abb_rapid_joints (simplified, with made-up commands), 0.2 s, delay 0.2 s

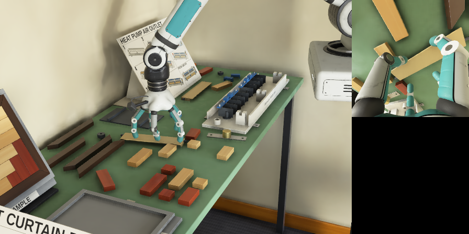R joints -9 50 95 0 35 103, 614 87 42, 0 -1 -100, -6 -100 1, 90, tips 0 -24 147, 71 -23 147, 40 54 146, -39 54 147, -71 -23 147. Torso joints 741. Base. Camera 284 1420 688, 19 -90 -40, -98 -19 -3
MoveAbsJ [-8.9,50.1,94.9,-0.4,35.1,102.9], v10, fine, tool0;
g_MoveTo 89.8;
Set_thumb [0.0,-24.2,146.6];
Set_index [71.0,-23.0,146.6];
Set_middle [39.8,54.3,146.4];
Set_ring [-39.5,54.4,146.6];
Set_little [-70.5,-23.0,146.7];
Set_torso [740.6];
Set_base [0.0,0.0,0.0];

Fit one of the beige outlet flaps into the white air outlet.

MoveAbsJ [-8.9,50.4,94.8,-0.4,35.0,102.9], v10, fine, tool0;
g_MoveTo 90.0;
Set_index [73.9,-23.9,146.7];
Set_middle [39.3,54.1,146.6];
Set_ring [-39.0,53.9,147.0];
Set_little [-73.9,-23.8,146.6];
Set_base [-0.1,0.1,0.0];
